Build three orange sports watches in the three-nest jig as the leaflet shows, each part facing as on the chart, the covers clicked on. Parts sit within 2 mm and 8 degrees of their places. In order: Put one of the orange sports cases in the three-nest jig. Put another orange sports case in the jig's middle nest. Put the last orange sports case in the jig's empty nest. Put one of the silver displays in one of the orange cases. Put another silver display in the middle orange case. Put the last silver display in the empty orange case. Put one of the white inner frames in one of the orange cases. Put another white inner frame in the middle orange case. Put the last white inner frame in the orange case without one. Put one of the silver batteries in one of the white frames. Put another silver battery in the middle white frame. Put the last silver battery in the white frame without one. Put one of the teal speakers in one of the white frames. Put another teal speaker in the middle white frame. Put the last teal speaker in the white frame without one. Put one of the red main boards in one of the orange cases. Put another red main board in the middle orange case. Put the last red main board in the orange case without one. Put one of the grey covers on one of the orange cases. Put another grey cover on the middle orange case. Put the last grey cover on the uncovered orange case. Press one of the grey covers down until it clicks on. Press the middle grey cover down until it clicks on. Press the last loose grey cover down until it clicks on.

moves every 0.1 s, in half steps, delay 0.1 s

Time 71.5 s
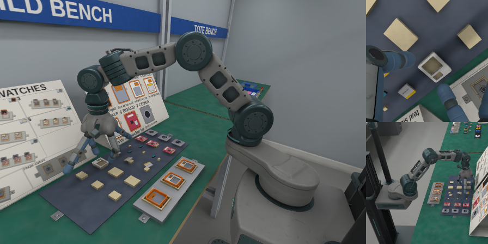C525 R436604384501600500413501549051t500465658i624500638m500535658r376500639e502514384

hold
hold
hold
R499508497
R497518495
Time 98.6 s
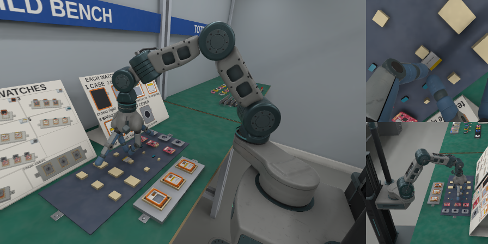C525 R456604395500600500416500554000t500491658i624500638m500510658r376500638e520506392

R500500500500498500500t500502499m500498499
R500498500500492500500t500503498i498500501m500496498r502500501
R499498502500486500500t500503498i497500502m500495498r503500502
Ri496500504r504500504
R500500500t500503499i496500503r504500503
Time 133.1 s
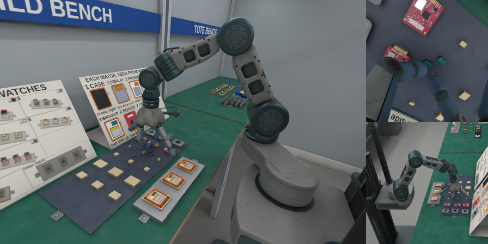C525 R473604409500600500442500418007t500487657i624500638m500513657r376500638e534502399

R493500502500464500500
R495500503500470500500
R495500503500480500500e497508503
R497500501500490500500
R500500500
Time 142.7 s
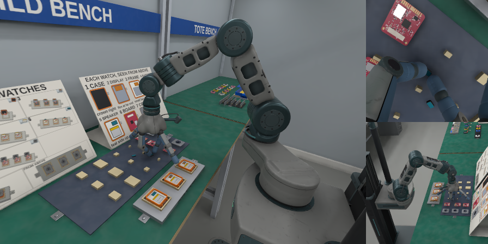C525 R476609403503600498437500422007t500487657i624500638m500513657r376500638e533503398

hold
hold
hold
Rt500504500m500496500
hold
Rt500504500m500496500
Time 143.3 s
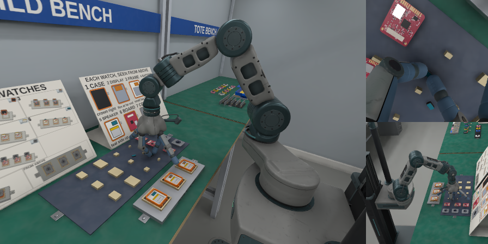C525 R476610403503600498437500422004t500489657i624500638m500511657r376500638e533503398

Rt500504500m500496500
Rt500501500m500499500
Rt500503499i498500501m500495498r503500503
Ri496500503r505500505
Ri494500505r507500506
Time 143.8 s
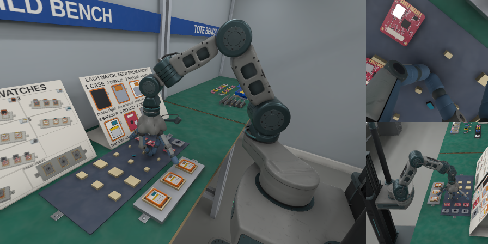C525 R476610403503600498437500422000t500492657i623500639m500508657r377500639e533503398

R500496500i495500504r504500503
R500488500i495500504r502500502
R502474494500498500500i495500504m500495498r504500503
R510458482500496500500
R524456457500492500500i496500503r502500501e539482483
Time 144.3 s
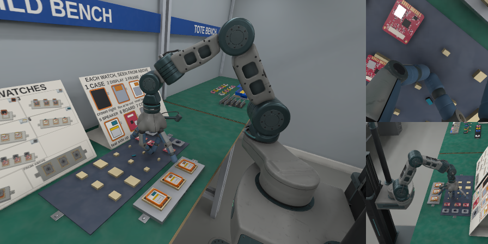C525 R476606402503600498438500422000t500492657i615500645m500508657r384500645e534502397

R544468428500490500500r502500501e552478474
R556484409501490498500r503500502e549480469
R558496401501490498500
R551506411500490500500i499500501
R542510427498488499500
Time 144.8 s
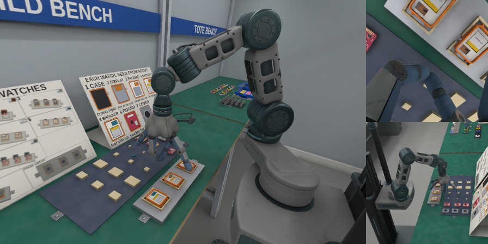C525 R489601379502600499446500416000t500492657i612500648m500508658r388500648e548496389

R531510449499490497500
R518506470499492497500
R507504485
hold
hold
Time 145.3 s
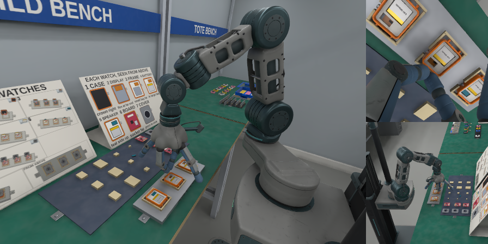C525 R494602372503600499451500413000t500492657i612500648m500508658r389500648e549495387

hold
R507502498
R513506493
R513508492
R510508495500498500500
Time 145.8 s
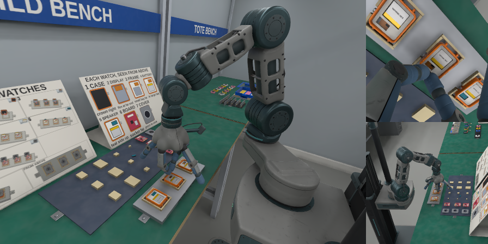C525 R496603371503600499450500413000t500492657i612500648m500508658r389500648e549495387

R507510498
R503510499
R500508500
R500506500
R500504500
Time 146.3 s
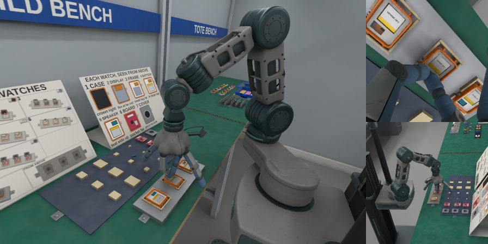C525 R497605370503600499451500413000t500492657i612500648m500508658r389500648e549495387

hold
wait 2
Ri501500499m500497498r499500499
R500498500t500499499i506500496m500500498r494500496
R500496500t500496500i511500491m500504500r489500492
R500492500t500495500i511500491m500505500r489500491
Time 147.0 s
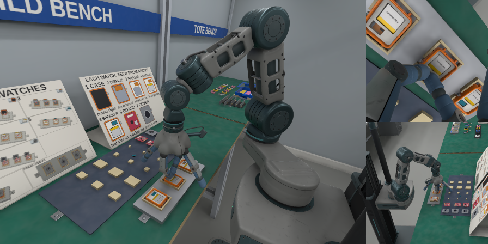C525 R497606370503600499451500413000t500492657i613500647m500508657r387500647e549495387

R497484503
R489476509500502500500
R469476524499506502500
R448482540501512503500m500501500
R433492554503518503500
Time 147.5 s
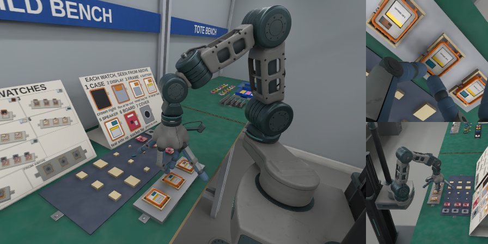C525 R494601373502600498450500414007t500487657i624500638m500513657r376500638e549495388

R425498560503522503500
R421500563505524506500
R421500563505524506500
R423504564505524506500
R424510562505524506500
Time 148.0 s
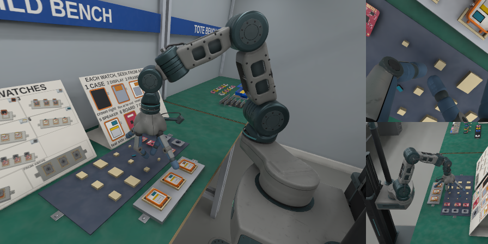C525 R474600388500600501434500425008t500487657i624500638m500513657r376500638e537499391

R433516552505524506500
R448518540506524506500
R467516525505520504500e480520504
R483510514503514503500
R494504506
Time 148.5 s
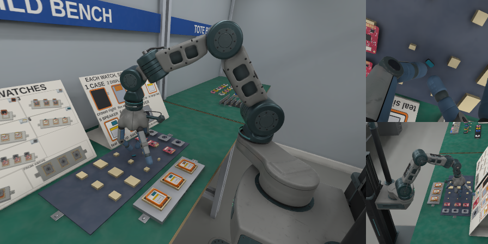C525 R458604401497600505419500442008t500487657i624500638m500513657r376500638e524506394

R497502501501502503500
hold
hold
hold
R504504495
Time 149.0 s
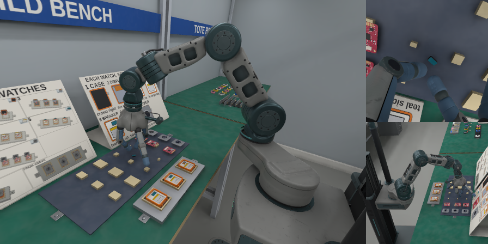C525 R458604402496600506418500443008t500487657i624500638m500513657r376500638e524506394

R507510490
R508514488
R507516490
R504516495
R501514498
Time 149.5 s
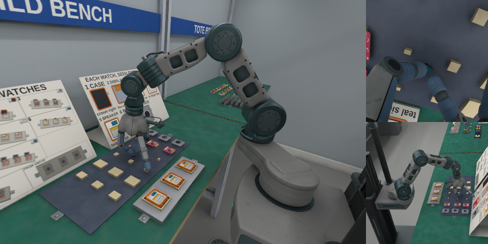C525 R459608399496600506418500443008t500487657i624500638m500513657r376500638e524506393

R500510500
R500508500
hold
R500502500
hold
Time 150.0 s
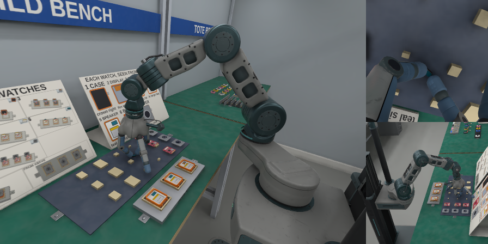C525 R459610399496600506418500443008t500487657i624500638m500513657r376500638e524507393

hold
Rt500505500m500496500
hold
Rt500505500m500495500
Rt500504500m500495500
Rt500501500m500499500
Rt500504498i498500502m500495497r502500502
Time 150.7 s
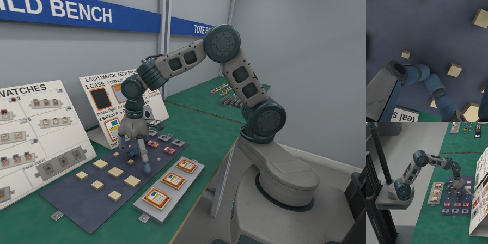C525 R459610399496600506418500443000t500492658i624500638m500509658r376500638e524507393

Ri496500503m500494497r504500503
Ri495500504r505500504
Ri495500504r505500504
Ri493500505r507500505
R500496500
R500488500i495500504r505500504
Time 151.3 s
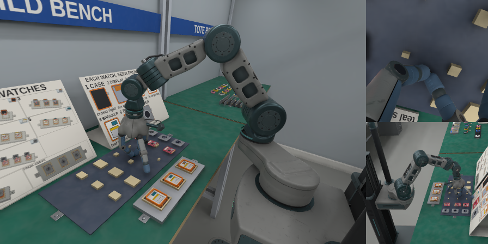C525 R459610399496600506418500443000t500493657i617500644m500508658r383500644e524507393

R509472499500496500500
R522456496500492500500i498500502r502500502
R549456492500486500500
R578470487500480500500
R598484482501476498500
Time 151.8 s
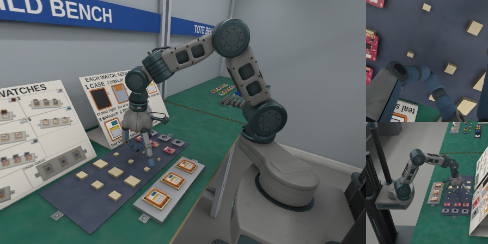C525 R464602398495600506421500438000t500493657i612500648m500508658r388500648e531502393

R607494481501476498500i500500499
R607500481501476498500i501500499r500500499
R608502482499476497500i499500500
R598506482499476497500r501500500
R580510485499476497500
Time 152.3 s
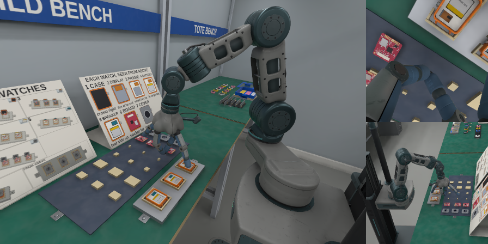C525 R492600394494600505437500423000t500493657i612500648m500508658r388500648e555494392

R557510491499478497500
R533506494498482499500i501500500
R516502497500490500500
R506502500501496498500
hold
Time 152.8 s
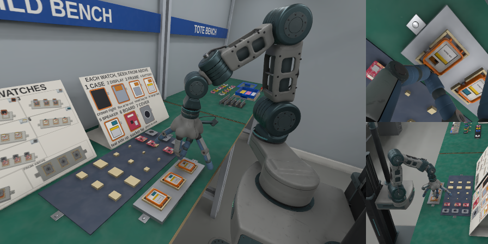C525 R505602391493600504451500413000t500493657i612500648m500508658r389500648e566492392

hold
hold
R506502495
R511506493
R513508493
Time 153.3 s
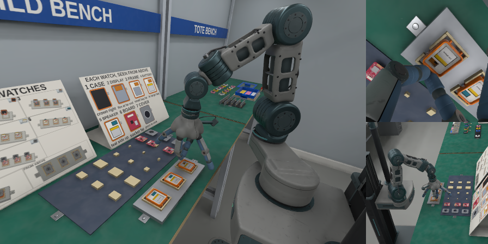C525 R506602391494600504451500413000t500493657i612500648m500508658r389500648e566492392

R513510493
R508510496
R503510499
R500508500
R500508500
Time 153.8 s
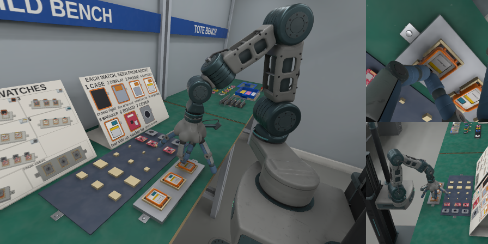C525 R508605390494600504451500413000t500493657i612500648m500508658r389500648e565492392

hold
hold
hold
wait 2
R500498500m500495497r499500500
Rt500498500i503500498m500501499r496500498
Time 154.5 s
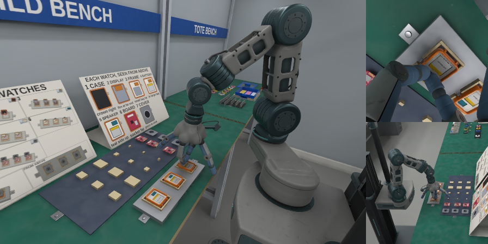C525 R508606390494600504451500413000t500493657i612500648m500508658r389500648e565492392

R500496500t500487501i508500493m500512500r492500494
R500492500t500482500i511500491m500519500r489500491
R500486500t500483500i509500492m500517500r491500492
R499482504500502500500t500487500m500511500
R493482508500510500500t500495500
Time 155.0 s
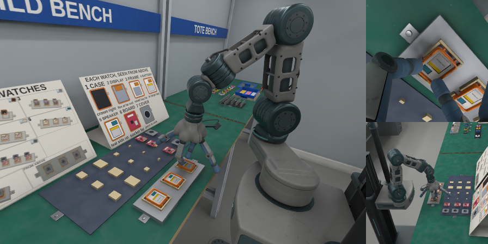C525 R508604390494600504451500413029t500476657i622500640m500524657r378500640e566492392

R492484512499518497500
R489490515497528497500
R488494519497536497500
R488496519497538497500
R488496519497538497500
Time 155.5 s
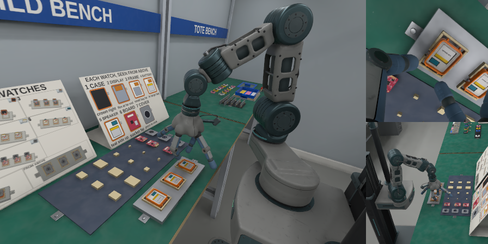C525 R506600393496600503435500424039t500471657i624500638m500529657r376500638e566492393

R488498519499538497500
R488498519499538497500
R488500519496538499500
R487500521496538499500
R487500521496538499500e489510509
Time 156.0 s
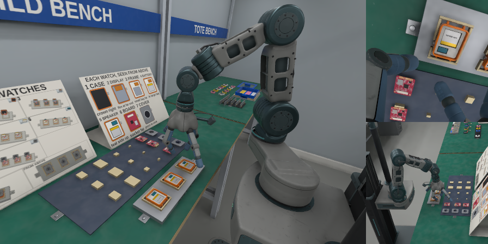C525 R503600399500600500411500455039t500471657i624500638m500529657r376500638e561493395

R486500519496538499500e491512510
R490502520496538499500
R488502519496538499500
R487502521496538501500
R488502519496538501500
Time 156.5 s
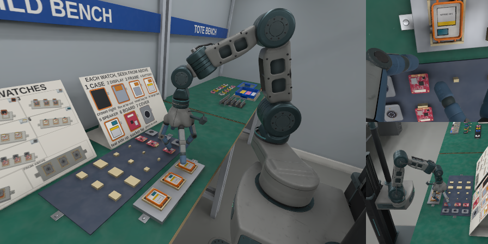C525 R499600404501600497401500489039t500471657i624500638m500529657r376500638e558495397

R488502519496538501500
R488504519496536501500
R490506520496536501500
R490506520495538503500
R488506519495538503500
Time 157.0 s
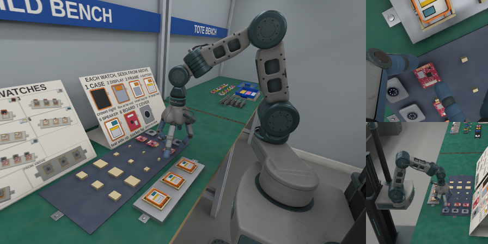C525 R496601408499600493402500520039t500471657i624500638m500529657r376500638e555496400

R488506517497536501500
R491506516497530501500
R491506514497522501500
hold
hold
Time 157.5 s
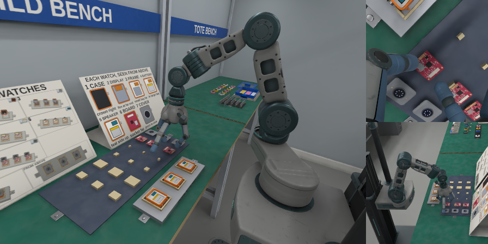C525 R494603413495599491412500548039t500471657i624500638m500529657r376500638e553497402

hold
hold
hold
R499512497
R497524497
R497524497
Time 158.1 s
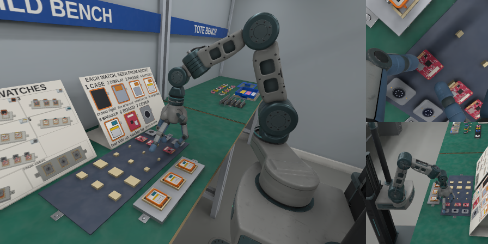C525 R493604413495599491413500548039t500471657i624500638m500529657r376500638e553497403

R501516498
R500510500
R500508500
hold
hold
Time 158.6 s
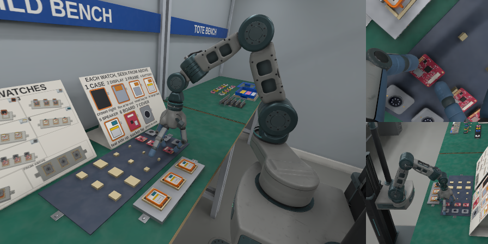C525 R493608413495599491412500548039t500471657i624500638m500529657r376500638e550498403

R500500500
hold
hold
hold
R500502500
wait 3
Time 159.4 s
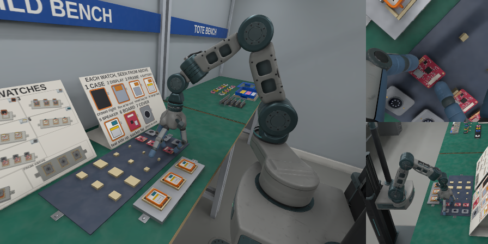C525 R493609413495599491412500548039t500471657i624500638m500529657r376500638e550498403

Rt500505500m500495500
hold
Rt500505500m500495500
Rt500505500m500495500
Rt500505500m500495500
Rt500505500m500495500
